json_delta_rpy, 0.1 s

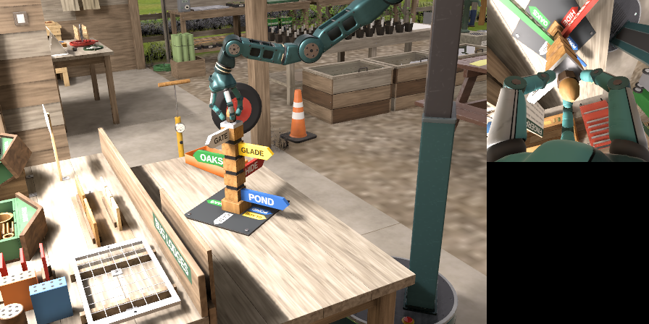R 576 290 379, -22 5 -97, -98 -4 22, 46, tips 0 -31 152, 28 16 152, -27 15 152. Base. Camera -89 1878 892, 34 -86 -38, -94 -35 -5

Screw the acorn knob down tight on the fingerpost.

{"arm": {"position": {"x": 0.1, "y": 0.8, "z": 0.2}, "rotation": {"roll": 0.2, "pitch": -0.2, "yaw": 4.7}}}
